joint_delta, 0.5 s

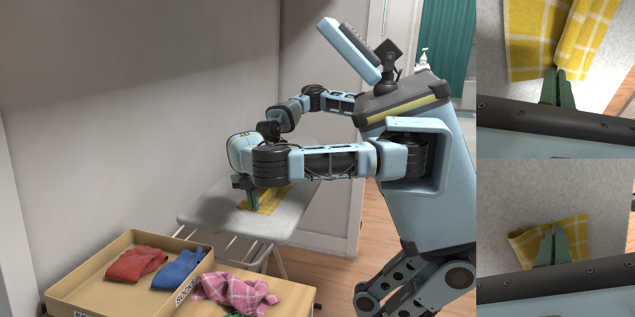R joints 120 29 -107 100 -75 78 -15, 447 -110 897, -22 4 -98, -97 13 22, 2. L joints 114 28 -97 93 98 -88 -33, 477 122 897, -20 3 -98, -97 14 20, 2. Torso joints 423. Base. Camera 181 1243 1466, 28 -90 -33, -95 -30 -1

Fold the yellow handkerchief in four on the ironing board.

R523506481561408465575501 L514531485574426563546501 B500500500
